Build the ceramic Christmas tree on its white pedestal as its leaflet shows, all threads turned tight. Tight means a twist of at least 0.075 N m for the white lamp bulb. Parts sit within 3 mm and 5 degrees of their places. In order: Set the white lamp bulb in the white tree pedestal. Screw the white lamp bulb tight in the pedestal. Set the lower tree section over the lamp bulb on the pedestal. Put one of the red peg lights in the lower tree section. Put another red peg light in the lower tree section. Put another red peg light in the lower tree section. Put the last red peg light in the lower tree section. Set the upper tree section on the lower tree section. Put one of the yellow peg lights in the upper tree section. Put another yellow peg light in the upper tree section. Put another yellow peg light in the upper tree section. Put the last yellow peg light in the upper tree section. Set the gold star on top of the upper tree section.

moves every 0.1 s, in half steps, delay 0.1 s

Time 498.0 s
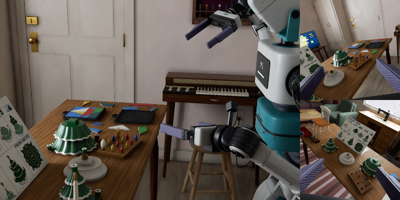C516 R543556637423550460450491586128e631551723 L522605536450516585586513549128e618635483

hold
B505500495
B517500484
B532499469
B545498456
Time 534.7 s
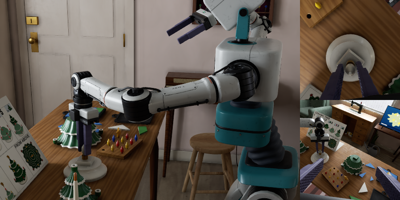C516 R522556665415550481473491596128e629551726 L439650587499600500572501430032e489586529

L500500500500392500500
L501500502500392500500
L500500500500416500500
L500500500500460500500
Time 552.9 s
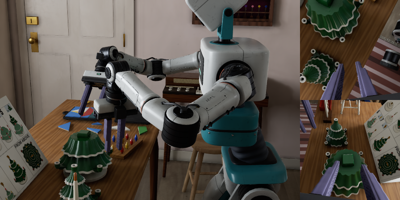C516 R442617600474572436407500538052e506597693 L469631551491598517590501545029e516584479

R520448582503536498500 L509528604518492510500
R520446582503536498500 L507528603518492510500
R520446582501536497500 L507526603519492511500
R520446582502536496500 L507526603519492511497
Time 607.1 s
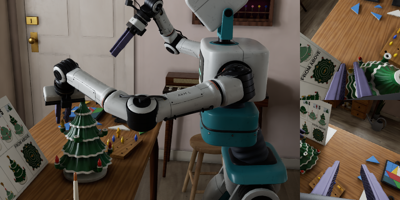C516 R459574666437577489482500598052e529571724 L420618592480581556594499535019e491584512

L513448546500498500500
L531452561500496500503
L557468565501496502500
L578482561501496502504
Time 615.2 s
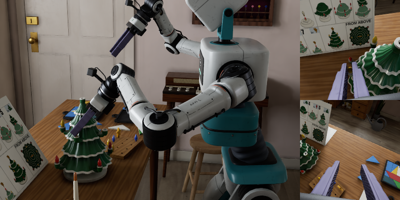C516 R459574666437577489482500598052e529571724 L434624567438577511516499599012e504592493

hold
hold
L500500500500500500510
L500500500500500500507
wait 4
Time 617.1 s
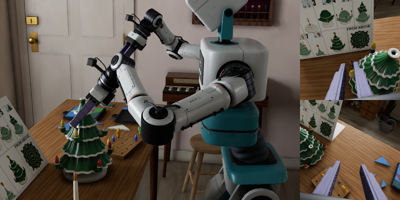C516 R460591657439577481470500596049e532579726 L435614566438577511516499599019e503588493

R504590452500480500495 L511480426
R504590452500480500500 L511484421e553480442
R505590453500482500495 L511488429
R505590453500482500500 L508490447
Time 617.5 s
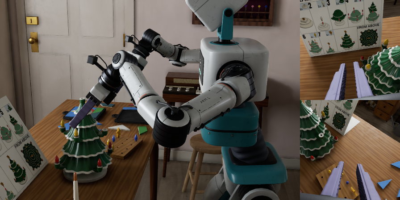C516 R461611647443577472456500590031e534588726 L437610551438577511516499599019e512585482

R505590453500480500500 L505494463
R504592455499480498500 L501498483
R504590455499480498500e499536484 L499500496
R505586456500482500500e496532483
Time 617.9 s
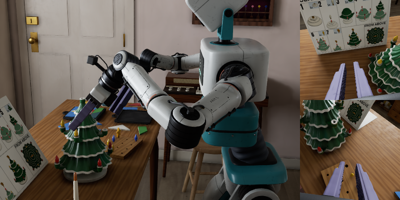C516 R462631637448577464444500583026e534598723 L438609543438577511516499599019e518583477

R505576461500484500500
R505558471500488500500
R502538482500492500500
R501518490
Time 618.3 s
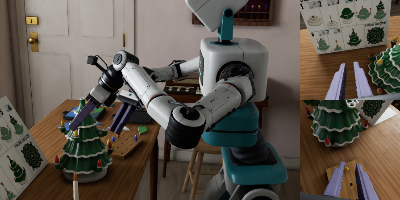C516 R463648628453578458434500575026e534604720 L438609543438577511516499599019e518583477

R501506497
hold
hold
hold
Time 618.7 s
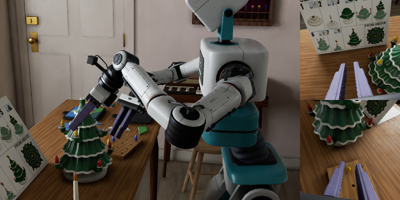C516 R463650627453578458433500574026e534606719 L438609543438577511516499599019e518583477

hold
R494510494
R488520489
R487528487500498500500
R489532490
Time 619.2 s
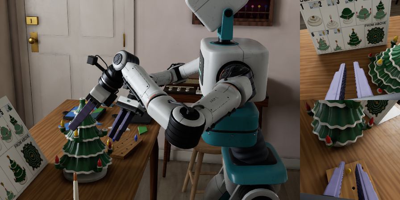C516 R461653625453578458433500574026e533607718 L438609543438577511516499599019e518583477

R494534494
R499532498
R500526500
R500522500
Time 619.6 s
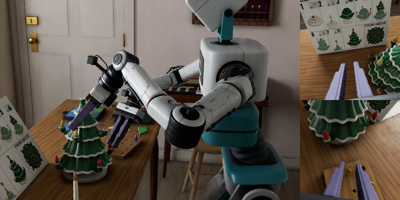C516 R460661624454578457432500574026e533611715 L438609543438577511516499599019e518583477

R500512500
hold
hold
R500500500500500500473
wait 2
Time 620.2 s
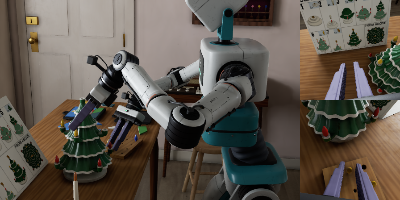C516 R460663624454578457432500574026e533611715 L438609543438577511516499599019e518583477

hold
hold
hold
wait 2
R500484500
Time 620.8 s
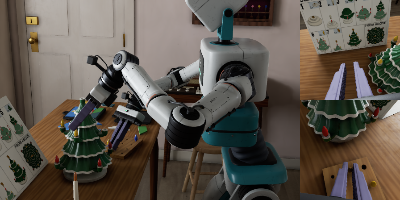C516 R460663624454578457432500574011e533611715 L438609543438577511516499599019e518583477

R500466500
R500452500
R499444498500498500500
R495436492500490500500
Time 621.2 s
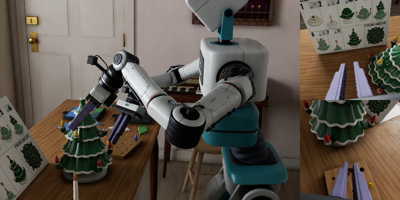C516 R460653624454578457432500573011e531608716 L438609543438577511516499599019e518583477

R487428484500480500500
R483420478502472499500e458456491
R481412474500468500500
R481408474500468500500
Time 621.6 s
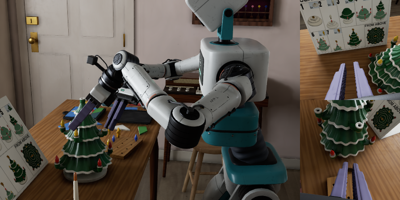C516 R457638620461578451421500561011e526602715 L438609543438577511516499599019e518583477

R482410476500468500500
R483416478500470500500
R484422479500474500500
R489440483500480500500
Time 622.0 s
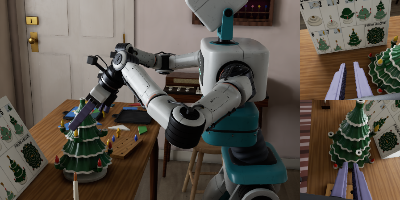C516 R453617615475578442408500539011e514591708 L438609543438577511516499599019e518583477

R493462490500486500500
R497484495
hold
R500500500
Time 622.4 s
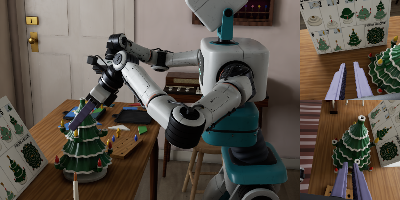C516 R452611613479578441406500533011e511589705 L438609543438577511516499599019e518583477

hold
R497502499
R488508489
R477516479
R465524468
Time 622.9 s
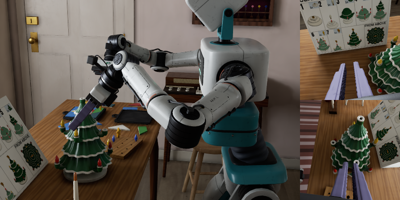C516 R449613611479578441406500533011e509589703 L438609543438577511516499599019e518583477

R460526464498500501500
R466526470
R477524479
R488522489
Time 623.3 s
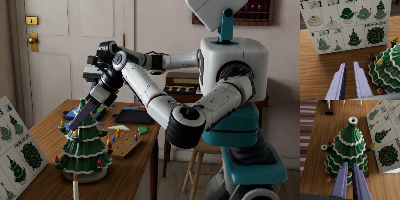C516 R443618605480578440405500533011e506591697 L438609543438577511516499599019e518583477

R496520498
R500520500
R500518500
R500512500
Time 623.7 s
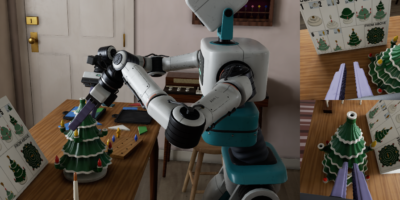C516 R442623604479577440406500533011e506593696 L438609543438577511516499599019e518583477

hold
hold
R500502500500500500510
R500502500500500500507
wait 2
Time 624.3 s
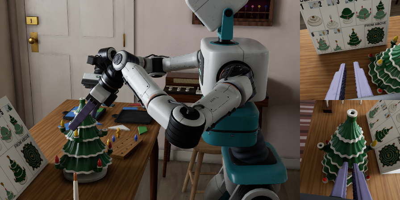C516 R442624604479577440406500533011e506594696 L438609543438577511516499599019e518583477

hold
R500498500
hold
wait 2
R500482500
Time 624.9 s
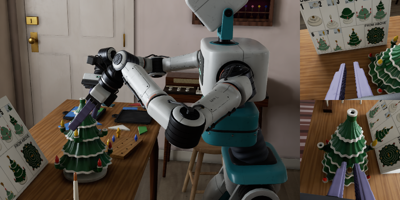C516 R442624604479577440406500533018e506594696 L438609543438577511516499599019e518583477

R498464501
R502458503
R504466509499504498500
R510484529499510498500
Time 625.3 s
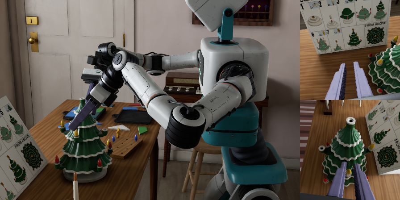C516 R442618604479577440406500533018e505591696 L438609543438577511516499599019e518583477

R518504550502516499503
R527528563502524499500
R532548570500530500506
R532564570500532500500
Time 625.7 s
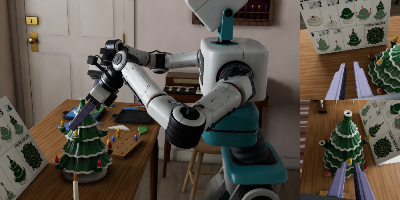C516 R447619616470578444412500547024e515593709 L438609543438577511516499599019e518583477

R531572566500532500500
R529578562500530500500
R527580559500528500500
R523576557501526497500
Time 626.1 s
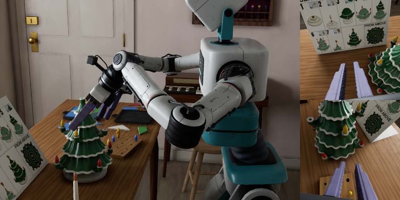C516 R452633629459577452424500565024e527597718 L438609543438577511516499599019e518583477

R521570551501524497500
R516554540500520500500
R512536526500512500500
R506516513502506499500
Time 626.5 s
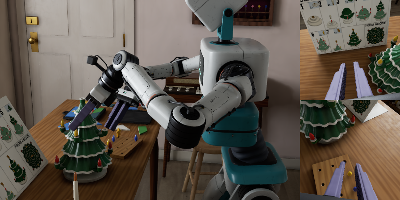C516 R457649640451577461438500578024e540601724 L438609543438577511516499599019e518583477

hold
hold
hold
hold
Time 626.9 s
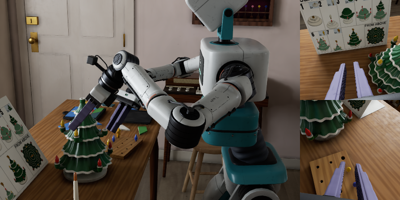C516 R458650641450578462439500579024e540601725 L438609543438577511516499599019e518583477

R494512494
R486522490
R485530488
R488534489
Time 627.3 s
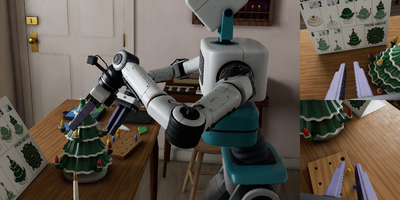C516 R456653640450578462439500579024e538602723 L438609543438577511516499599019e518583477

R494536494499500503500
R499532498
R501528502500500500500
R498522501
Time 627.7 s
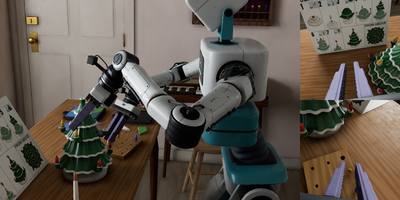C516 R455661639450577462439500579024e538606721 L438609543438577511516499599019e518583477

R500512500
R500504500
hold
R500500500500500500475
hold
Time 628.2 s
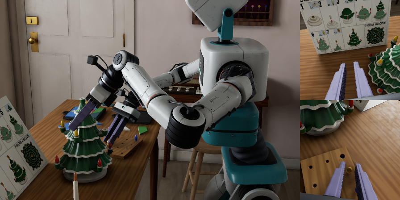C516 R454663639450578462439500579024e538607721 L438609543438577511516499599019e518583477

hold
hold
hold
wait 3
R500482500
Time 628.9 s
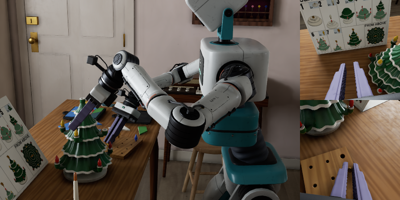C516 R454663639450578462439500579011e538607721 L438609543438577511516499599019e518583477

R500464500
R500452500e491476508
R499448496500498500500
R501452483500490500500
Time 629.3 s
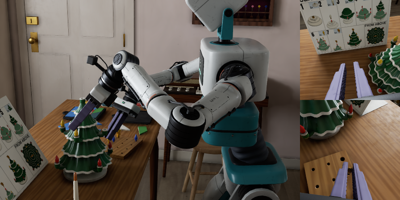C516 R454656639450577462439500579011e537604722 L438609543438577511516499599019e518583477

R501454466500484500500
R504450447500476500500
R504444437500470500500
R506440432499466498500
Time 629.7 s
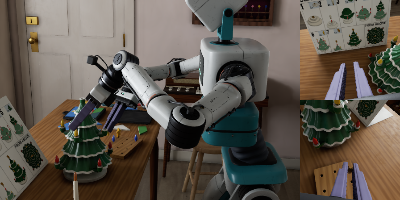C516 R455644630456577455428499570011e529600719 L438609543438577511516499599019e518583477

R504438430499466498500
R504436430500466500500
R504436430500466500500
R504438430500466500500
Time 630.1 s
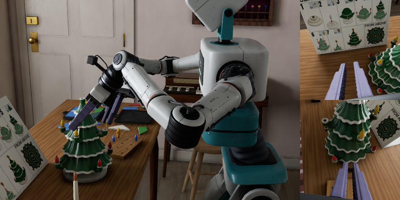C516 R456632617468578446414500552011e520598712 L438609543438577511516499599019e518583477

R506438432500466500500
R506442436498468501500
R506448443498472501500
R503460457500480500500
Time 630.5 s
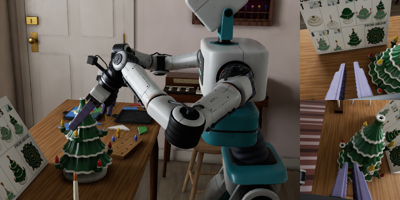C516 R458617600484578439403500525011e507591698 L438609543438577511516499599019e518583477

R503472472500488500500
R501486487498494501500
R499496496
R500500500500500500500
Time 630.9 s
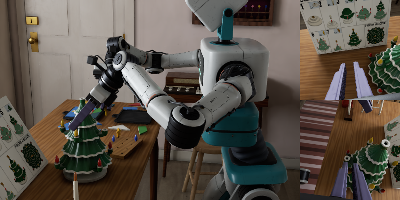C516 R458612595489578438401500517011e504589695 L438609543438577511516499599019e518583477

hold
R499502498
R499508484
R499516469
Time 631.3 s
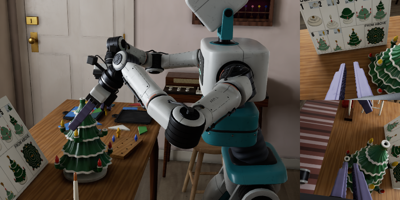C516 R458612595489578438401500517011e504589694 L438609543438577511516499599019e518583477

R500522452
R500526445500498500500
R501526454
R501524468501500502500
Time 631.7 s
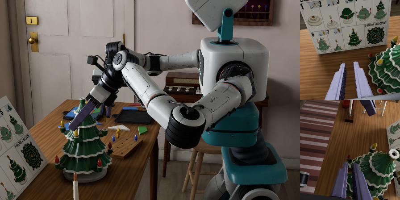C516 R458617586490578438401500516011e501590688 L438609543438577511516499599019e518583477

R500522486
R499522496
R500522500
R500518500
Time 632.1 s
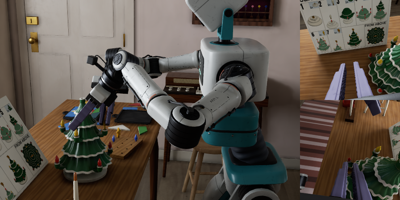C516 R458622581489578438401499516011e501592685 L438609543438577511516499599019e518583477

R500510500
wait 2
R500500500500500500510
R500500500500500500507
hold
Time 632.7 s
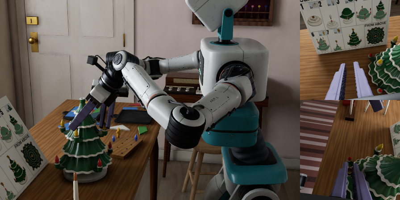C516 R458624581489578438401499516011e501594685 L438609543438577511516499599019e518583477

hold
hold
hold
hold
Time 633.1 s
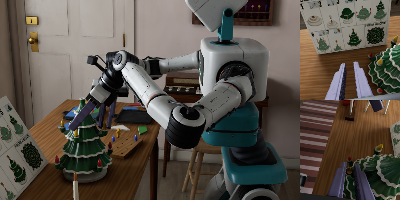C516 R458624581489578438401499516018e501594685 L438609543438577511516499599019e518583477

hold
R500482500
R499464503
R502460506499500498500
R503466512
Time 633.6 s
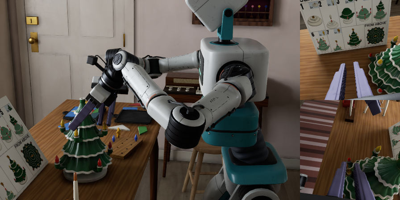C516 R458619582489578438401499516018e500591685 L438609543438577511516499599019e518583477

R509482532496504498500
R515498555492506495500
R514512577491506494500
R510522589491508494503 L500500500
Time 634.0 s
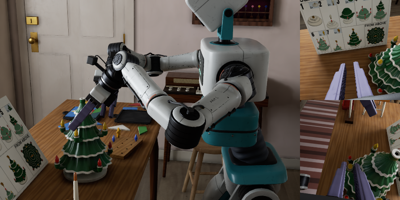C516 R460616591489576435402503519018e506593696 L438609543438577511516499599019e518583477

R505532592492508495500
R503536592493508497500
R500540591494508499500
R497544590497510499500
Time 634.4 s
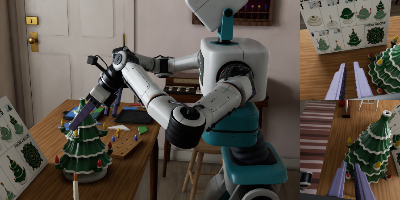C516 R461622608487572432403506525021e516597708 L438609543438577511516499599019e519583477

R499544589499508498500
R500546591502508499500
R503546592503508501500
R507546591506508501503
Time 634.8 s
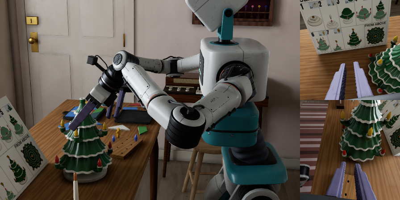C516 R461632629483572432405507531021e530599720 L438609543438577511516499599019e519583477

R507546591507506503500
R511544591508506502500
R514540587510504501500
R514534579511504502500
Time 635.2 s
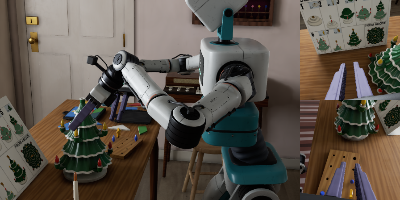C516 R463643651478575437407503537024e546597729 L438609543438577511516499599019e519583477

R512526562508502502500
R510518541506500501500
R506510520
hold
